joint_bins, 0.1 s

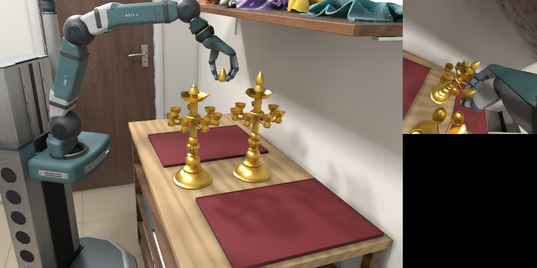R joints -8 9 75 58 0, 608 87 371, 1 0 -100, 99 13 1, 21, tips 15 29 124, 21 64 125, 4 65 125. Torso joints 472. Base. Camera 743 -1002 619, -17 91 -39, 98 19 3

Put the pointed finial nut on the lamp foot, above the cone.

130 129 124 132 128 16 128 128 128 128 128 128 128 128 128 128 128 128 128
